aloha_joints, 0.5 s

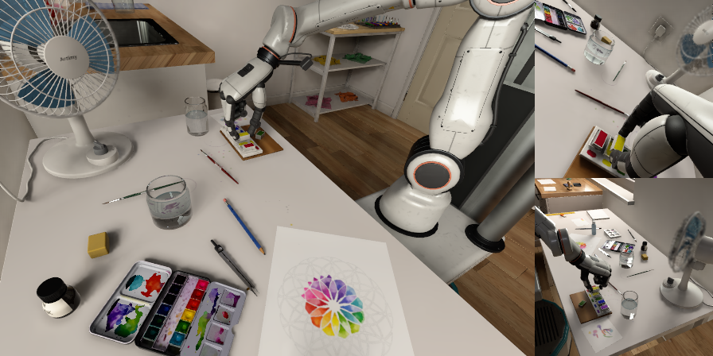R joints 61 0 113 23 64 -98, 405 -357 59, -1 0 -100, 100 0 -1, 13, tips 21 43 176, 22 89 178, 10 64 89, -14 60 80, -31 59 73. Torso joints 241. Base. Camera 686 247 436, -41 -66 -63, -87 48 7
[1.059, 0.005, 1.966, 0.393, 1.113, -1.718, 0.09, 0.021, 0.043, 0.176, 0.022, 0.089, 0.178, 0.010, 0.064, 0.089, -0.014, 0.060, 0.080, -0.031, 0.059, 0.073, 0.241, 0.000, 0.000, 0.000]

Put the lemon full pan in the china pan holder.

[1.066, 0.016, 1.989, 0.424, 1.079, -1.731, 0.00, 0.022, 0.051, 0.174, 0.023, 0.080, 0.176, 0.010, 0.064, 0.090, -0.015, 0.061, 0.079, -0.030, 0.059, 0.073, 0.241, 0.000, 0.000, 0.000]
